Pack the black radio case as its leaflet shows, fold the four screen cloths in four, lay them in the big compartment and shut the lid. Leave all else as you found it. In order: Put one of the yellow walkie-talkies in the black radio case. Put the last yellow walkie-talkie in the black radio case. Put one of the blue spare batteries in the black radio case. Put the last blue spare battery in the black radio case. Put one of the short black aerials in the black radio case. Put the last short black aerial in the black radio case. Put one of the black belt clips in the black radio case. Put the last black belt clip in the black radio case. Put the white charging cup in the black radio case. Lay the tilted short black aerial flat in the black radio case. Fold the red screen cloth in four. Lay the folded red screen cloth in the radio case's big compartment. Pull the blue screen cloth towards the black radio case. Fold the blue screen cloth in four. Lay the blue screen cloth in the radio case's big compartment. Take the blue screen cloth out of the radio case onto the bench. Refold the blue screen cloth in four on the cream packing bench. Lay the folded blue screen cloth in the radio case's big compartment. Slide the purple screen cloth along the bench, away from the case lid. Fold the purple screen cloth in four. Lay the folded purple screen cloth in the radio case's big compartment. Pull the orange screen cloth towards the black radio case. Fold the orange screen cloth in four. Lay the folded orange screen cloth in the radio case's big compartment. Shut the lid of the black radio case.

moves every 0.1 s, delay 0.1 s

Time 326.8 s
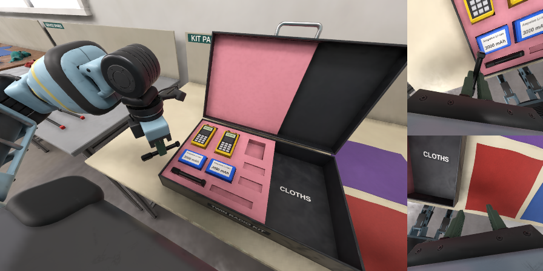C545 R595569252500600500600500502050e634537189 L473577308500600500546500411011e400539316 E525544

L526502487500516500500
L527502486500517500500
L527502486500517500500
L526502486500516500500
L526502486500516500500
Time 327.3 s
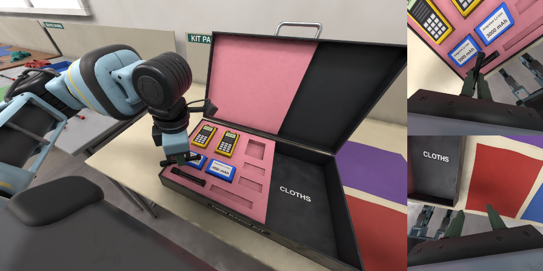C545 R595569252500600500600500502050e634537189 L488578300500600500516500401011e417540322 E525544

L526502486500516500500
L527502487500516500500
L527502487500517499500
L526502486500517499500e531497501
L526502486500516500500
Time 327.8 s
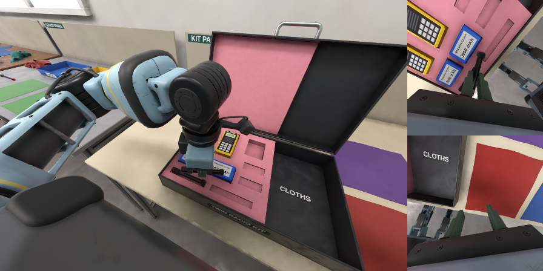C545 R595569252500600500600500502050e634537189 L502580293500600500485500401011e435540324 E525544

L526501486500516500500
L526503487500516500500
L522510489500512500500
L517517491500507499500
L512519494500503499500
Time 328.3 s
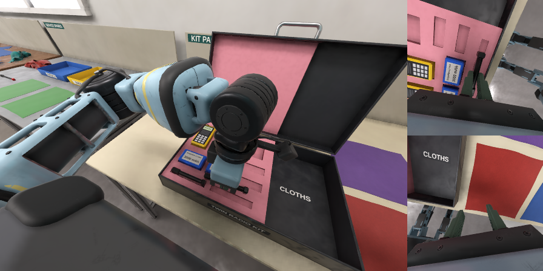C545 R595569252500600500600500502050e634537189 L515583286499600500459500409011e450542323 E525544

L507516496
L503510498
hold
L500500500
hold
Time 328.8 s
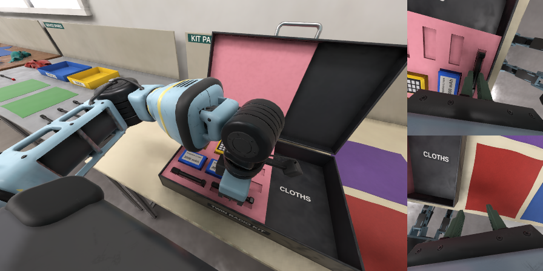C545 R595569252500600500600500502050e634537189 L518589284500600500458500409011e451545323 E525544

hold
L500501500
L500502500
L500503500
L500503499
L500504499
L500505500
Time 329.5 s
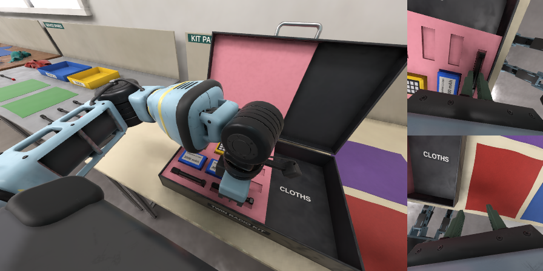C545 R595569252500600500600500502050e634537189 L518590284500600500458500409011e452546323 E525544

L500505500
L500504500
L500504500
L500504500
L500500500
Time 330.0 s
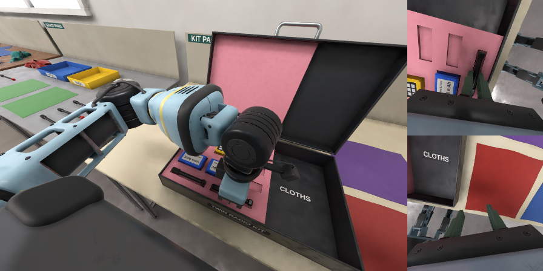C545 R595569252500600500600500502050e634537189 L518592284500600501458501409011e452546323 E525544

hold
hold
hold
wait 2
L500500500500500500510
L500500500500500500508
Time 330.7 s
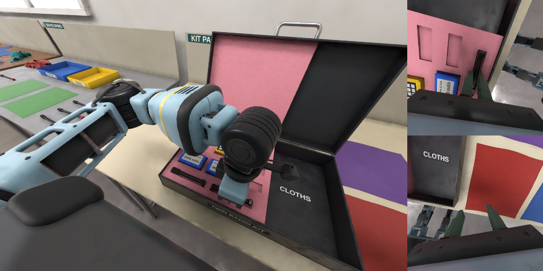C545 R595569252500600500600500502050e634537189 L518592284500600500458500409011e452546323 E525544

hold
hold
hold
hold
L500491500
L499481501
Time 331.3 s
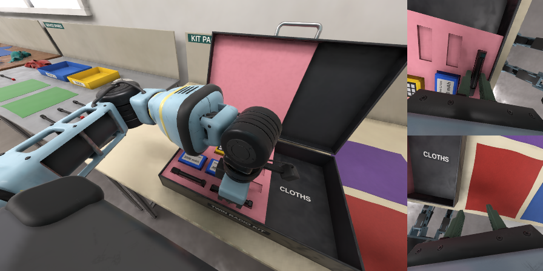C545 R595569252500600500600500502050e634537189 L518590284500600500458500409019e452546323 E525544

L496476502500498500500
L492476504500495500503e491478501
L486481507500490500500
L481486509500486500500
L478490510499485500500
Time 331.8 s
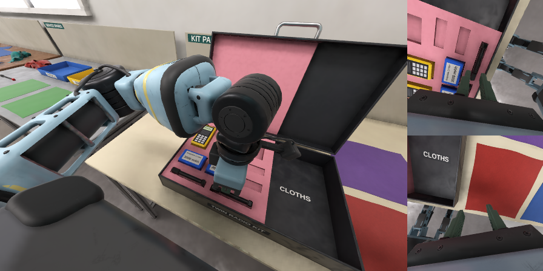C545 R595569252500600500600500502050e634537189 L512579287500600500471500404022e445538324 E525544

L477491511499484500504
L477492511500484501500
L478492511500485501500
L478491511500485500500
L478491511500484500503
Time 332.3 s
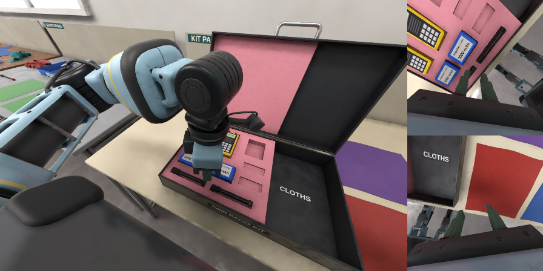C545 R595569252500600500600500502050e634537189 L500574293500600500500500400026e431536324 E525544

L477491511500484500500
L477492511500484500500e472493495
L475493512500485500500
L472494514500485500505
L468496516500484501500
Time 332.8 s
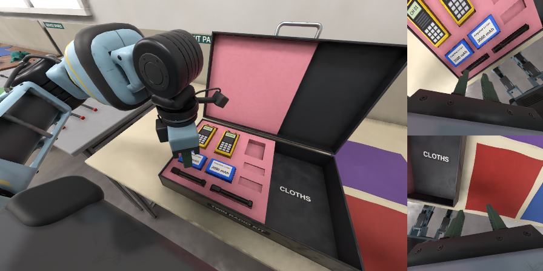C545 R595569252500600500600500502050e634537189 L486570300501600500529500404034e414534321 E525544

L465498518500484501503
L464499519500485500500
L464499518500485500500
L467498517500486500500
L471498515500487500503
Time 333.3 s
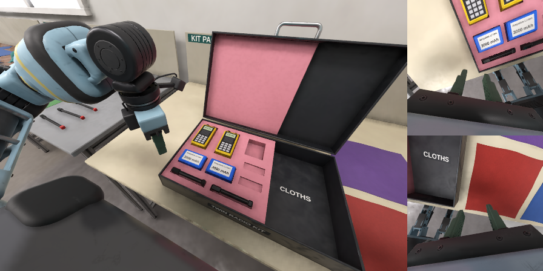C545 R595569252500600500600500502050e634537189 L468569309500600500555500417037e393536312 E525544

L477499512500490501500
L484500508500493501500
L492500505500496500500
hold
L500500500
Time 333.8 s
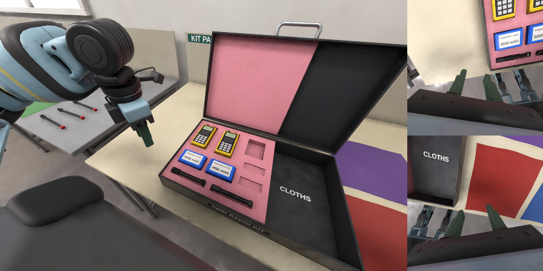C545 R595569252500600500600500502050e634537189 L460569313500600500565500424040e387537307 E525544

hold
hold
B500498502
B500495505
B500492508
B500489511
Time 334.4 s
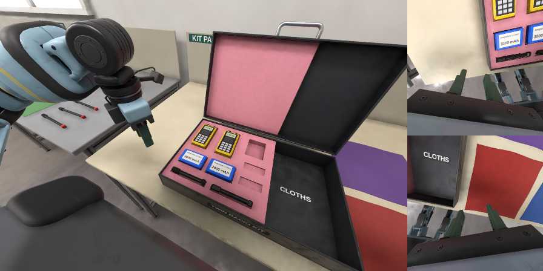C545 R595569252500600500600500502050e634537189 L460569313500600500565500424040e387537307 E525544

B499485514
B499482518
B500479521
B500476523
B500474526
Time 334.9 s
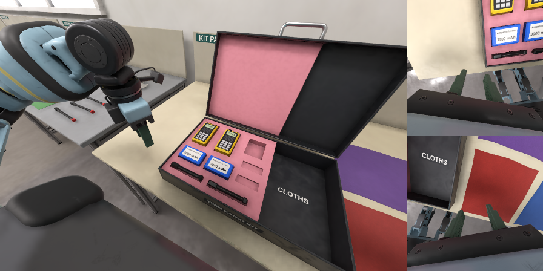C545 R595569252500600500600500502050e634537189 L460569313500600500565500424040e387537307 E525544

B500472528
B500469530
B500467532
B500465535
B500464536
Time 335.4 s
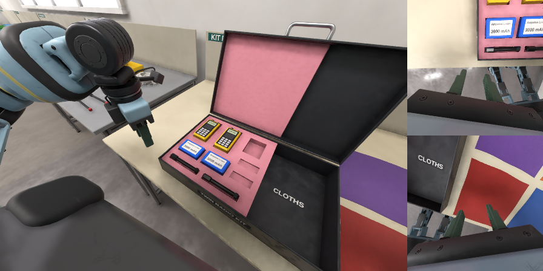C545 R595569252500600500600500502050e634537189 L460569313500600500565500424040e387537307 E525544

B500463537
B500462538
B500461539
B500461539
B500461539
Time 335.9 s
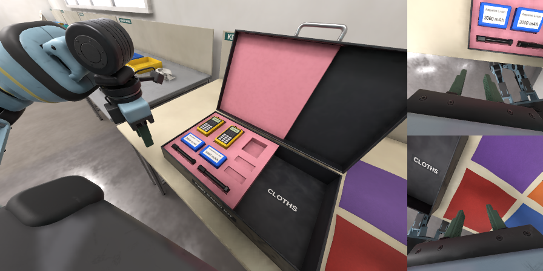C545 R595569252500600500600500502050e634537189 L460569313500600500565500424040e386537307 E525544

B500461538
B500461538
B500462537
B500464537
B500465535
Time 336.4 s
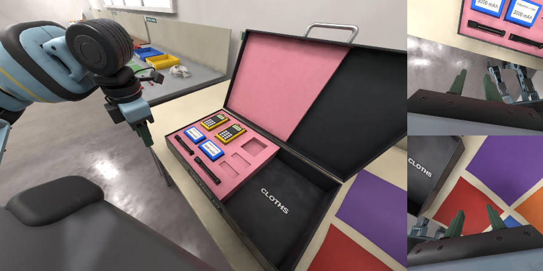C545 R595569252500600500600500502050e634537189 L460569313500600500565500424040e386537308 E525544

B499467533
B499468531
B500470529
B500473527
B500476525
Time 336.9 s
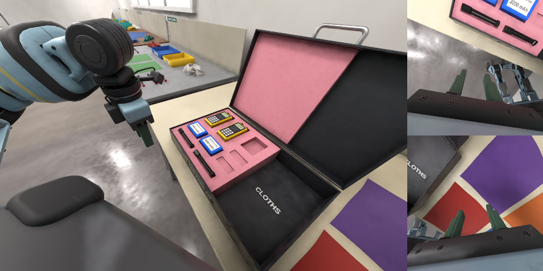C545 R595569252500600500600500502050e634537189 L460569313500600500565500424040e386537307 E525544

B500478522
B500481519
B499484516
B499487512
B500491509
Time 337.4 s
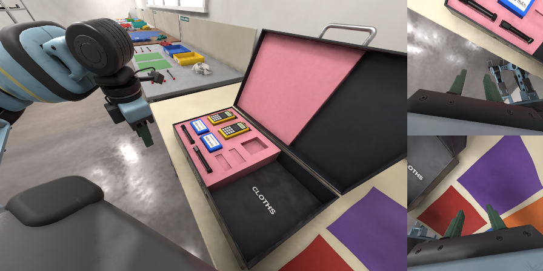C545 R595569252500600500600500502050e634537189 L460569313500600500565500424040e386537307 E525544

B500494506
hold
hold
hold
hold
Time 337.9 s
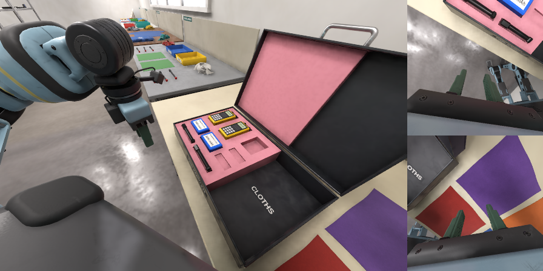C545 R595569252500600500600500502050e634537189 L460569313500600500565500424040e387537307 E525544

hold
E499500
E488499
E463498
E430497
E397496
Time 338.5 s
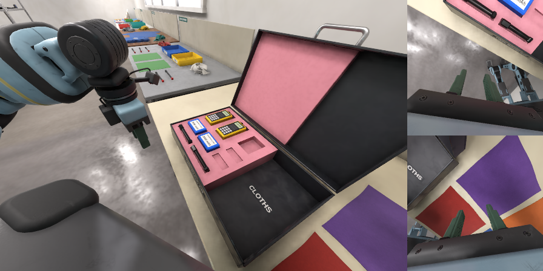C544 R593569259500600500600500510050e637537200 L453569309500600500571500429040e380537298 E520544

E372495
E357495
E355495
E366495
E389496
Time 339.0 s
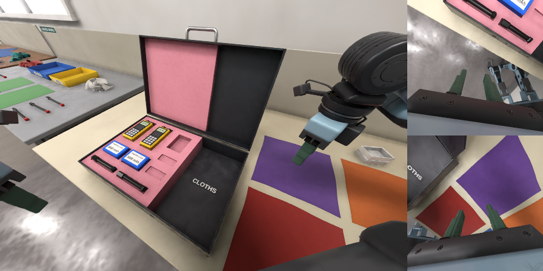C543 R551569311500600500570500572050e623538295 L412570260500600500600500491040e364538204 E480543

E421497
hold
hold
hold
hold
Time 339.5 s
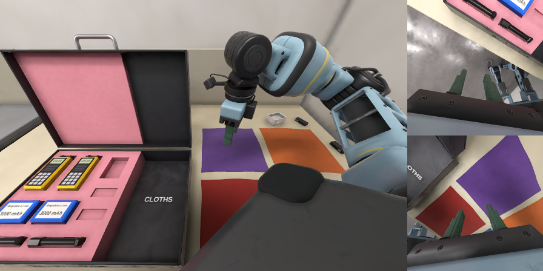C542 R519570323500600500541500591050e593538332 L406570228500600500597500526040e380538159 E460542

hold
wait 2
R508501505500502500500
R517502510500504500500
R527503515500505500500
R533503519500506500497
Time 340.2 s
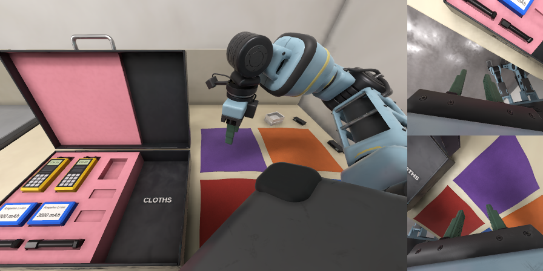C542 R524570326500600500544500590050e600539329 L406570228500600500597500526040e380538159 E460542

R536504522500507500500
R538504523501508499500
R538504523501508499500
R538504523500508500500
R539504523500508500500
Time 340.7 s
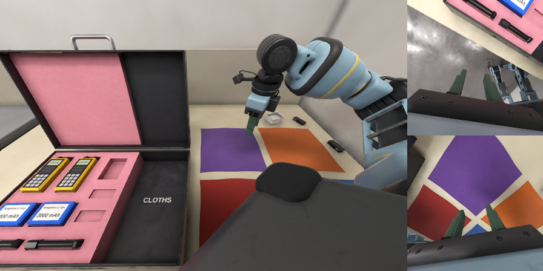C542 R544573338500600500556500583047e616542317 L406570228500600500597500526040e380538159 E460542

R539504523501508499500
R538504522501508499500
R538504523500508500497
R539504523500507500500e513503485
R539505523500507499500e510504487
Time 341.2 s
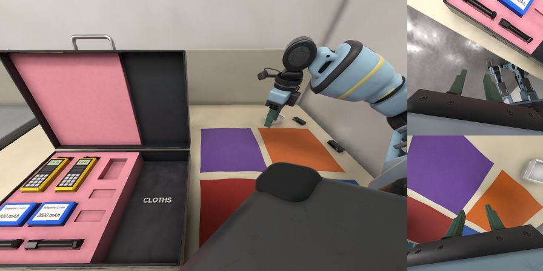C542 R565575351500600499568501573044e625542306 L406570228500600500597500526040e380538159 E460542

R537506523501507499500e507502490
R537507524501507499500e505501493
R536508525500507500500
R535509526500506500500
R536510526501506499500
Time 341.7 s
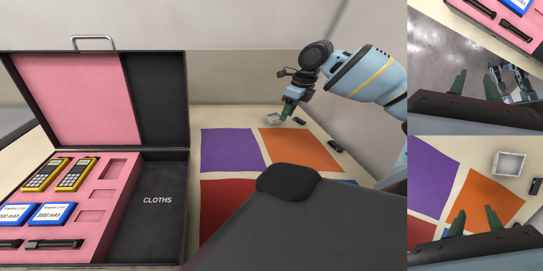C542 R585579364499600499577501564044e628543303 L406570228500600500597500526040e380538159 E460542

R536509526501506499500
R535509526500506500500
R535509526500506500500
R535509526501506499500
R535509527501506499500
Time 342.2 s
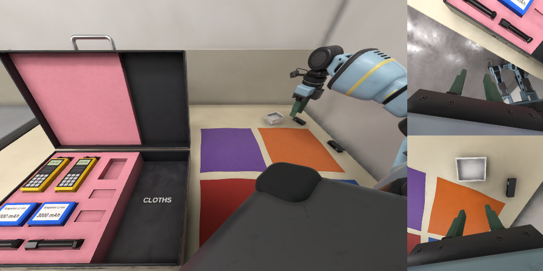C542 R604584378500600499584501555044e625542306 L406570228500600500597500526040e380538159 E460542

R534510526500506500500
R533511525500506500497
R526515522501505499500
R518518517501503499500
R511518512
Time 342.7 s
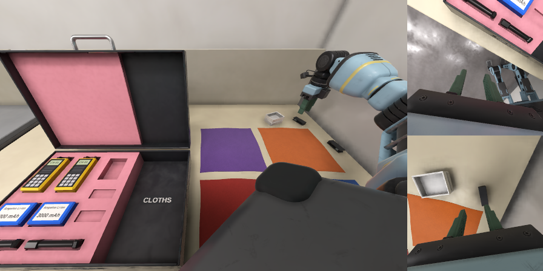C542 R621591391500600499589501546041e618543315 L406570228500600500597500526040e380538159 E460542

R505516507
R501510504
hold
hold
hold
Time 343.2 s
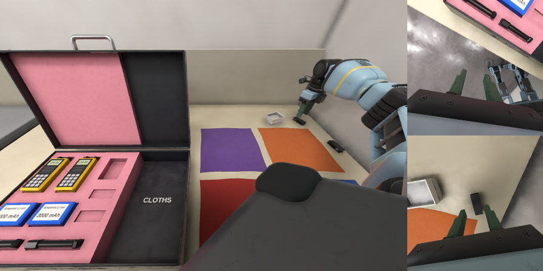C542 R623596394500600500589500545041e616544317 L406570228500600500597500526040e380538159 E460542

hold
R501503500
R501507500500500500496
R502511500
R502513501
R502515501
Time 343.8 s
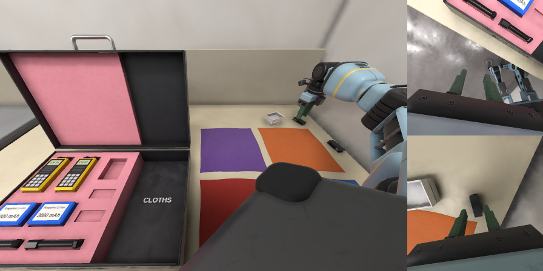C542 R624600394500600500589500545037e616545317 L406570228500600500597500526040e380538159 E460542

R501514500
R500511500
R500507500
hold
R500501500
